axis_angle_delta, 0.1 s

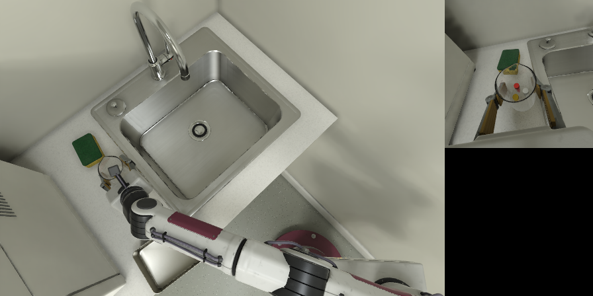R 382 836 47, 53 59 -61, 75 -67 0, 66. Camera 218 506 834, 30 1 -95, 4 -100 1

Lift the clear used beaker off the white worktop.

position: 0.0 0.0 2.3; gripper: 6.1
